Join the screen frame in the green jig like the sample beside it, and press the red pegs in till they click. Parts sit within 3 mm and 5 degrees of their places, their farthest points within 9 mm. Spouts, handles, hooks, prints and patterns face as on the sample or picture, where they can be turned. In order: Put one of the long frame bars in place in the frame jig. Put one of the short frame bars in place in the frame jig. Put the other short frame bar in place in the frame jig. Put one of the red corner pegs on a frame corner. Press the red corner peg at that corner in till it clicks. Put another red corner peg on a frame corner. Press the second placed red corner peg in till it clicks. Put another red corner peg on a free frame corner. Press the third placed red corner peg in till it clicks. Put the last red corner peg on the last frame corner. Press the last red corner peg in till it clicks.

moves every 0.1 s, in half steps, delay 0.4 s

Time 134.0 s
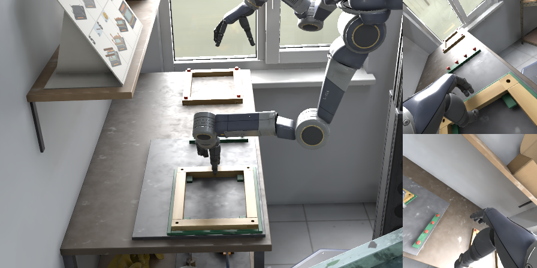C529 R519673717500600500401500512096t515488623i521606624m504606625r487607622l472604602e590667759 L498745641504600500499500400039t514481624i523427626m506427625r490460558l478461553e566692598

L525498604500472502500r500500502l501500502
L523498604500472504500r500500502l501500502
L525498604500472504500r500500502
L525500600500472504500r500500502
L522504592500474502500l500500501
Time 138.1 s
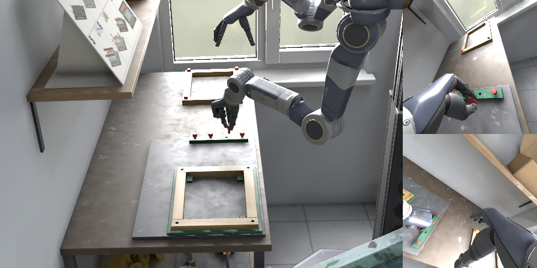C529 R519673718500600500401500512096t515488623i521606624m504606625r487607622l472604602e590667759 L512733682500600500545500411007t514467624i524446626m506443625r491460558l479461553e576695604

L529500401
L526502413
L519512440r500498499l500499500
L509520469
L503516490t504484495i497510496m500507497
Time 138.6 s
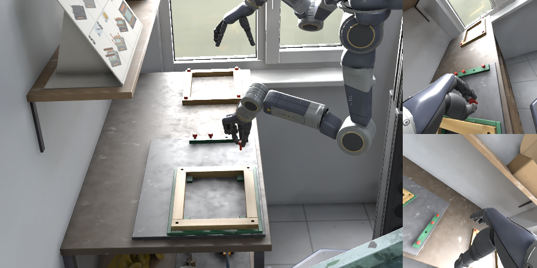C529 R519673717500600500401500512096t515488623i521606624m504606625r487607622l472604602e590667759 L520733653500600500545500411006t515466624i525446626m506444625r490459557l478459551e597697595

L502506496t503487496i497509497m500505498
hold
hold
hold
L502504500
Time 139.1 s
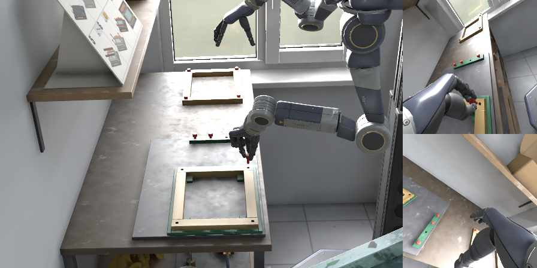C529 R519673717500600500401500512096t515488623i521606624m504606625r487607622l472604602e590667759 L524736640500600500545500411006t515466624i525446626m506444625r490457556l478458551e606696595

L502510502
L502514502
L502514500
L502514498
L502514498
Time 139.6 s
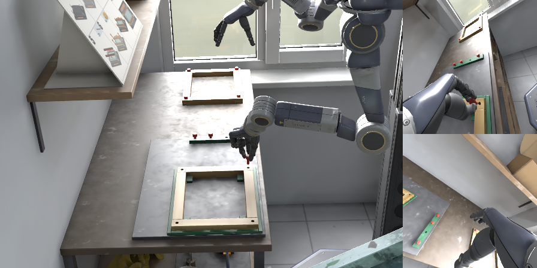C529 R519673717500600500401500512096t515488623i521606624m504606625r487607622l472604602e590667759 L524737639500600500545500411007t515467624i524446627m506443625r490457556l478458551e606696595

L502516498
L502514500
L502508500
Lt504485495i498511496m500506497
Lt504483495m500507497
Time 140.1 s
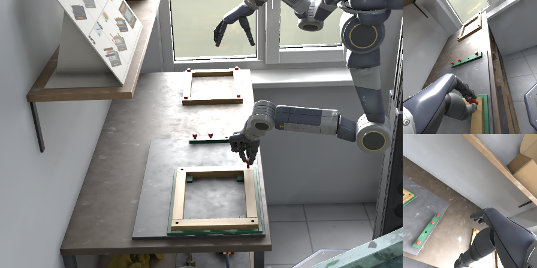C529 R519673717500600500401500512096t515488623i521606624m504606625r487607622l472604602e590667759 L524741640500600500545500411007t515467624i524446627m506443625r490457556l478458551e607695595

Lt504482494i497512495m500508497
L502506498t503486496i497509497m500506498
L502512498t501495499i499503499m500502499
L502516498t500501500i500499500m500499500
L502506498t500502500i500498500m499497500
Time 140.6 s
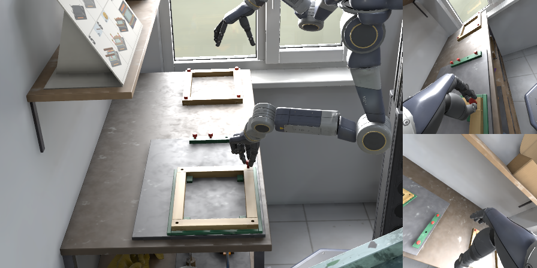C529 R519673717500600500401500512096t515488623i521606624m504606625r487607622l472604602e590667759 L524742640500600500545500411006t515466624i525446626m506444625r490457556l478458551e607695595

L502488498t500503500i500496500m500496500
L500468500t500504500i500496500m500495500
L499456506t500509500i499484499m500491500r500502504l501502504
L492470519t500505500i499488499m500492500r500501504l500501503
L484494527i499492499r500502507l501502506
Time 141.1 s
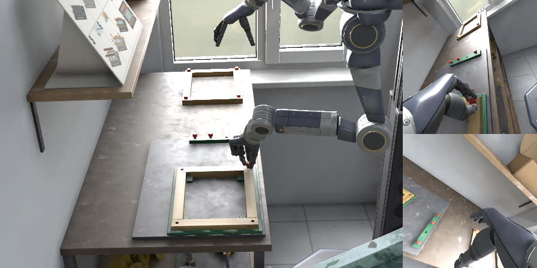C529 R519673717500600500401500512096t515488623i521606624m504606625r487607622l472604602e590667759 L524743640500600500545500411010t515469625i525445627m506443625r490457556l478458551e606695595

L490514521r500500504l500500503
L499524506t500499500r500500504l500500503
L502528498r500500502l500500502
L502528496r500500502
L504532496
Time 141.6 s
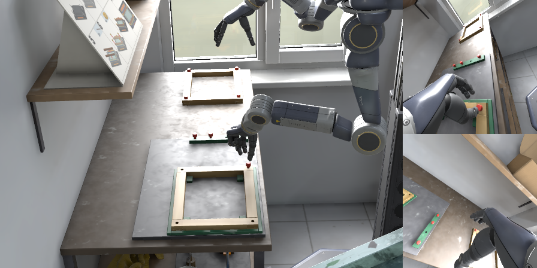C529 R519673717500600500401500512096t515488623i521606624m504606625r487607622l472604602e590667759 L521738644500600500545500411029t515476625i524431626m506432625r490459561l478460556e602696595

L504538498i500501500r500501501l501500501
L504534498t499499500r500501501
hold
L506528497502500500500r500500501
L506528497
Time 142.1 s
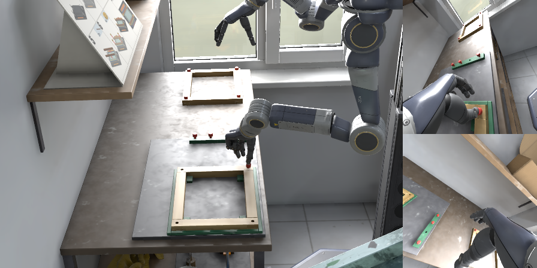C529 R519673717500600500401500512096t515488623i521606624m504606625r487607622l472604602e590667759 L521742645500600499545500411028t515475624i524431626m506432625r490459565l478460558e602696595

Lt499500501
L506526495
L506510497
L504492502t499500501
L504474528
L503462558
L505474580
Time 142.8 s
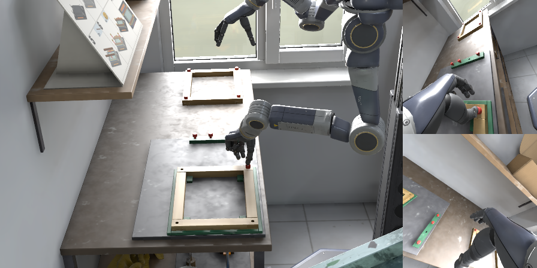C529 R519673717500600500401500512096t515488623i521606624m504606625r487607622l472604602e590667759 L521742645500600499546499411027t515474624i524432626m506432625r490460566l479460559e602696595

L504488594
L505498598
L503500598
L503500598
L504498594
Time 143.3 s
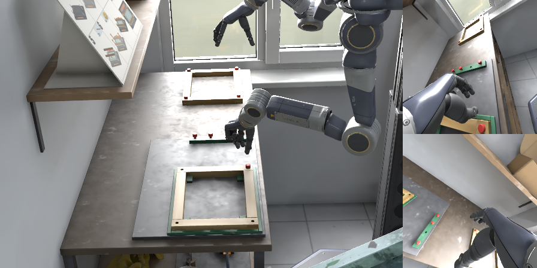C529 R519673717500600500401500512096t515488623i521606624m504606625r487607622l472604602e590667760 L522737658500600500545500411027t514474625i524432626m506432625r490460566l479460559e595697596

L505502584
L504510568
L504520540
L503524514
L502516500
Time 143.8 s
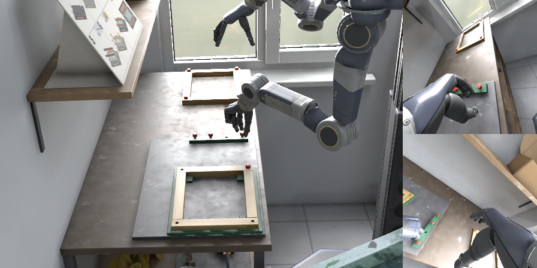C529 R518673718500600500401500512096t515488623i521606624m504606625r487607622l472604602e590667759 L522737683500600499545499411027t514474625i524432626m506432625r490460566l479460559e582696601

hold
hold
hold
hold
L502510498t501493500i500506500m500505500
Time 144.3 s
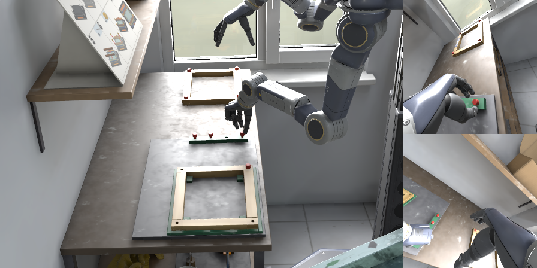C529 R519673718500600500401500512096t515488623i521606624m504606625r487607622l472604602e590667759 L522742693500600500545500411027t514474625i524432626m506432625r490460566l479460559e577695605

L502520498
L502520498i500506500m500505500
L502512498t500494500i500506500m500505500
L502506498t500494500i500506500m500505500
Lt500494500i500506500m500505500
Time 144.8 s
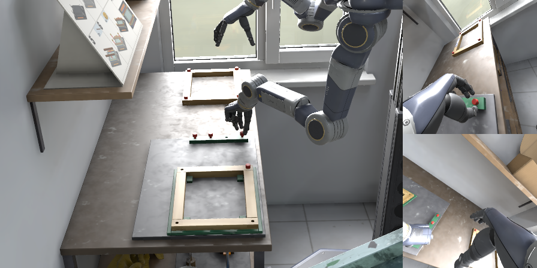C529 R519673718500600500401500512096t515488623i521606624m504606625r487607622l472604602e590667759 L522743693500600500545500411022t515471625i524435626m506434625r490460566l479460559e577695605

Lt500499499i499501499m500505500
Lt500494498i499504499m500502499
Lt501487496i498506498m500504498r500500498l500500499
Lt502481494i498509498m499505497r500500497l500500497
Lt501485495i499507497m499505497
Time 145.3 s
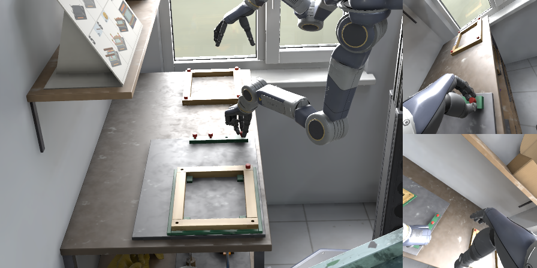C529 R519673718500600500401500512096t515488623i521606624m504606625r487607622l472604602e590667759 L522746693500600500545500411009t515466626i525442626m506441626r490460566l479460559e577695605

L502498498i499508497r500500497
L502488498t502487496r500500497l501499498
L502476498l501499498
L502468498r500500497l501499498
L501462494l500500498
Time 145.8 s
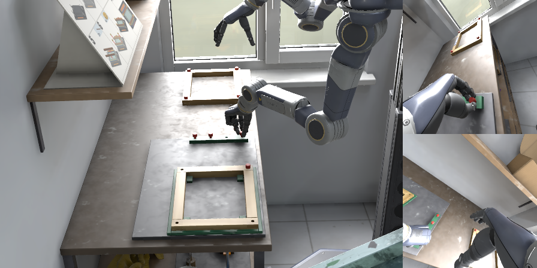C529 R519673718500600500401500512096t515488623i521606624m504606625r487607622l472604602e590667759 L522746693500600500545500411007t515463625i524442626m506441625r490460563l479460557e577695605

L500456472r500499497l500500498
L501454446
L503470419t502486495r500499498l500499498
L503490401t502485495i498509497m500506498
L503500393t503483494i497510496m500507497r500499498
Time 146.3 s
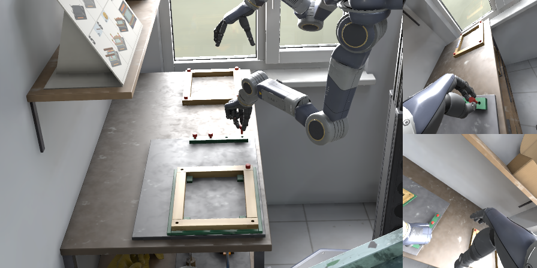C529 R519673718500600500401500512096t515488623i521606624m504606625r487607622l472604602e590667759 L522738692500600500545500411007t515463625i525442626m506441625r490460559l479459554e577695605

L501500394t503483494i497511496
L501500394r499499499
L501500394r499499500
L503500393
L503500393
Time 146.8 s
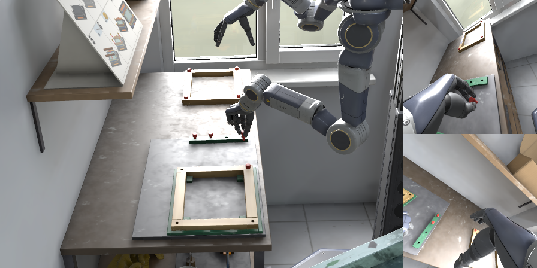C529 R519673717500600500401500512096t515488623i521606624m504606625r487607622l472604602e590667759 L522733668500600500545501411006t515463625i524442626m506441625r490458556l478458551e590697597

L501500394
L501500394
L501502396
L501500396
L503500393
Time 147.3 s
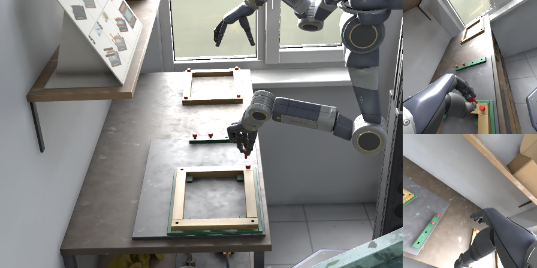C529 R519673717500600500401500512096t515488623i521606624m504606625r487607622l472604602e590667759 L523733636500600500545500411006t515463625i524442626m506442625r490457556l478458551e605696596

L501500394
L501500396
L501500396
L501500394
L501500396
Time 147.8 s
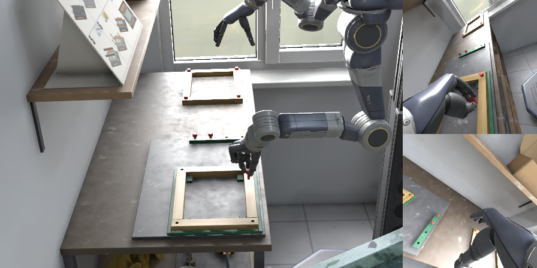C529 R519673717500600500401500512096t515488623i521606624m504606625r487607622l472604602e590667759 L523733611500600500545500411006t515463625i524442626m506442625r490457556l478458551e606696599

L502500403
L503502417
L501510446
L502518472
L503514490
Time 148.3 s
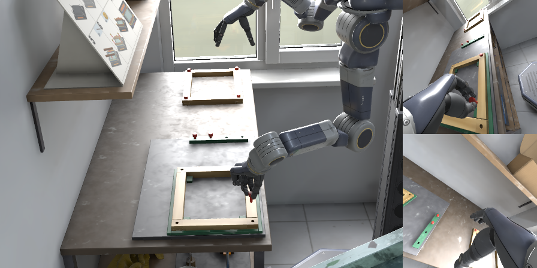C529 R518673717500600500401500512096t515488623i521606624m504606625r487607622l472604602e590667759 L523734582500600500545501411006t515463625i524442626m506442625r490457556l478458551e593697600

hold
hold
hold
L500500500
hold
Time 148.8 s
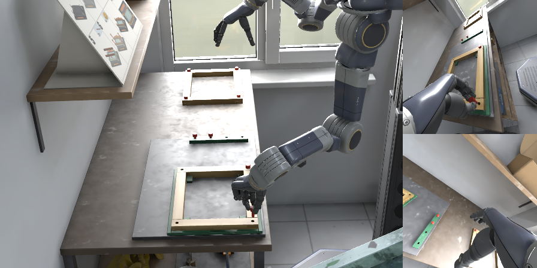C529 R519673717500600500401500512096t515488623i521606624m504606625r487607622l472604602e590667759 L523737572500600500545500411006t515463625i524442626m506442625r490457556l478458551e585696597

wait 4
L502500502
hold
hold
hold
L502504498
L502508498
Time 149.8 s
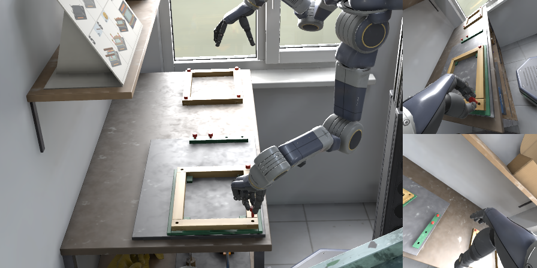C529 R519673717500600500401500512096t515488623i521606624m504606625r487607622l472604602e590667759 L523737572500600500545500411006t515463625i524442626m506442625r490457556l478458551e586696597

L502512500
L504514500
L504516500
L502514500
L502514500
L502514500
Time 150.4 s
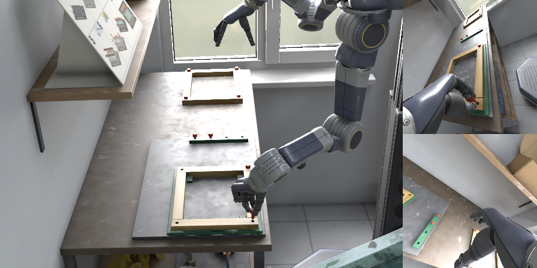C529 R519673717500600500401500512096t515488623i521606624m504606625r487607622l472604602e590667759 L523739572500600500545500411006t515463625i524442626m506442625r490457556l478458551e586696597

hold
L502504500
hold
hold
L502510500t501491497i499506498m500503499
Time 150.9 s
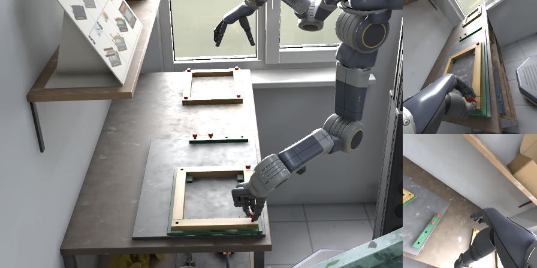C529 R519673717500600500401500512096t515488623i521606624m504606625r487607622l472604602e590667759 L523742572500600500545500411006t515463625i524442626m506442625r490457556l478458551e586696598

L502514500t499500500i500501500m500501500
L502502500t500501500i500498500m500498500
L502486500t500502500i500497500m500497500
L500470502t500503500i500496500m500496500
L497458506t501508500i500492500m500492500r500501502l500501501
L490470521t501509500i499492500r500501504l500501504
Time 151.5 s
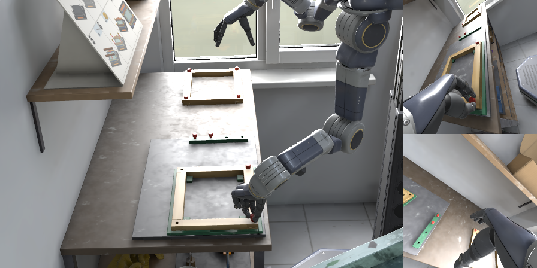C529 R519673717500600500401500512096t515488623i521606624m504606625r487607622l472604602e590667759 L523744572500600500545500411007t514464625i524442626m506442625r490457556l478458551e587696598

L485492531l500501503
L490514523r500501506l501501505
L499526506l501501504
L502528498r500501505l501501504
L504528498i500501500r500500502
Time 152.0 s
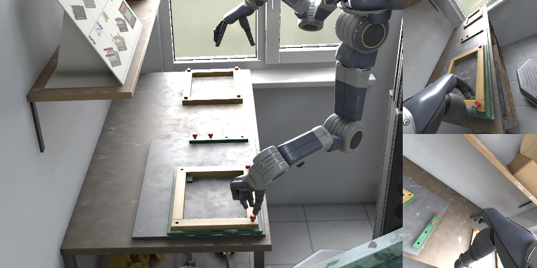C529 R519673717500600500401500512096t515488623i521606624m504606625r487607622l472604602e590667759 L522737574500600500545500411023t515472625i524434626m506433625r490458558l478459553e586696598

L504532500t500499500r500500502
L504534500l500500501
L504532500
Lm501500500
hold
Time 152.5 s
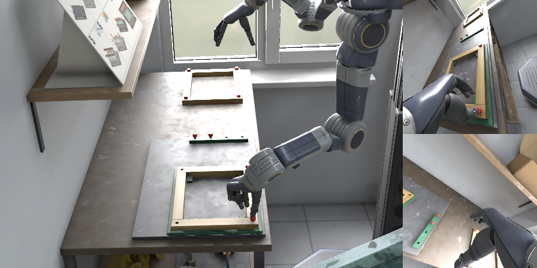C529 R519673717500600500401500512096t515488623i521606624m504606625r487607622l472604602e590667759 L520742577500600499545500411029t515475625i523431626m506432625r490460565l479461559e588696598

L506530499506500499500
L506526499
L506506501
L503486508
L493472539
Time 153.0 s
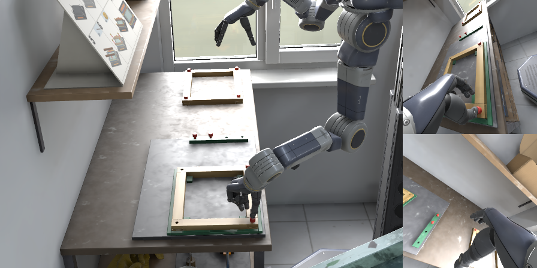C529 R519673718500600500401500512096t515488623i521606624m504606625r487607622l472604602e590667759 L520743577500600497546498411028t515475624i523432626m506432625r490459566l478461560e587696598

L487466575
L485478600
L481492608
L479498608
L477498606
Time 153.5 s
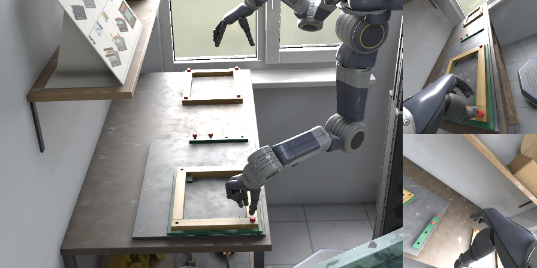C529 R518673717500600500401500512096t515488623i521606624m504606625r487607622l472604602e590667760 L519740581501600500546499411027t515474625i523432626m507432625r490459566l478461560e589697598

L477500606
L477500608
L477500608
L479498608
L479498608
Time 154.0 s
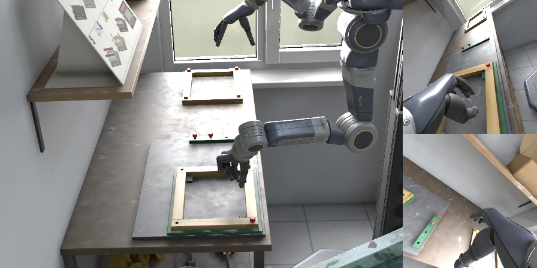C529 R519673717500600500401500512096t515488623i521606624m504606625r487607622l472604602e590667760 L513737609500600500545500411027t515474625i523432626m507432625r490459566l478461560e595697599

L477498606
L477500606
L477498606
L479498606
L479498606
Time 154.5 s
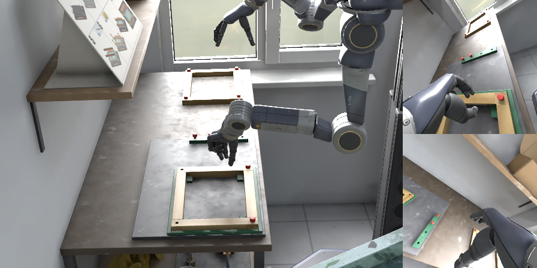C529 R519673717500600500401500512096t515488623i521606624m504606625r487607622l472604602e590667759 L507737639500600500545500411027t515474625i523432626m507432625r490459566l478461560e589697598

L479498608
L477498606
L479502598
L481506584
L490518551
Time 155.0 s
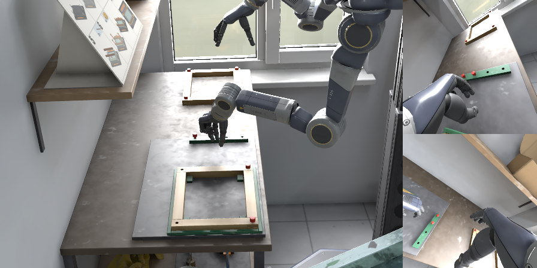C529 R519673717500600500401500512096t515488623i521606624m504606625r487607622l472604602e590667759 L500737669501600500545500411027t515474625i523432626m507432625r490459566l478461560e575694604

L498526518
L502520500
L502506496
hold
hold
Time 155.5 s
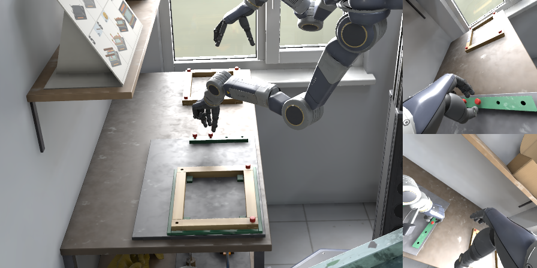C529 R518673718500600500401500512096t515488623i521606624m504606625r487607622l472604602e590667759 L495740694501600500545499411027t515474625i523432626m507432625r490459566l478461560e561687617

hold
hold
hold
L502498496
hold
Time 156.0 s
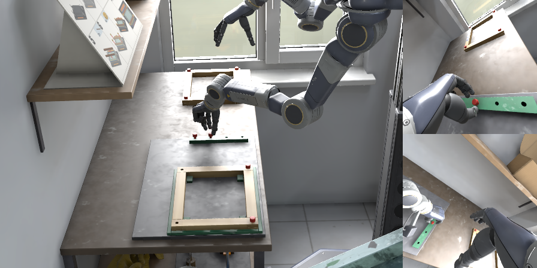C529 R519673717500600500401500512096t515488623i521606624m504606625r487607622l472604602e590667759 L495742694500600500546500411027t515474625i523432626m507432625r490459566l478461560e562687617

hold
hold
L500508498t500494500i500507500m500504501
L500518496
L502518498i500507499m500505500
L502512498t500495500i500507500m500506500
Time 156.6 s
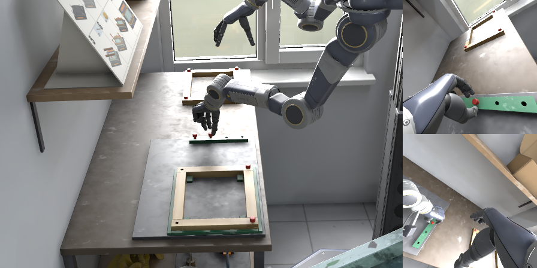C529 R519673717500600500401500512096t515488623i521606624m504606625r487607622l472604602e590667759 L495742693500600500546500411027t515474625i523432626m507432625r490459566l478461560e562687617

L502504498t500495500i500506500m500506500
Lt500495500i500506500m500506500
Lt500500499i500501499m500506500
Lm500506500
Lt501493498i499505498m499502498
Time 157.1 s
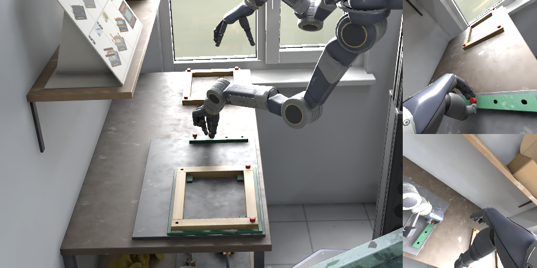C529 R519673718500600500401500512096t515488623i521606624m504606625r487607622l472604602e590667759 L495746693500600500546500411013t515467625i524441626m507438626r490459566l478461560e561687617

L502500498t501486497i499509498m499503498r500500498l501500498
Lt501483496i499510498m499504497r500500497
Lt501485496l501500497
L502488498t502487496i497510497r500500497
L502476498m500505497r500500497l501500497
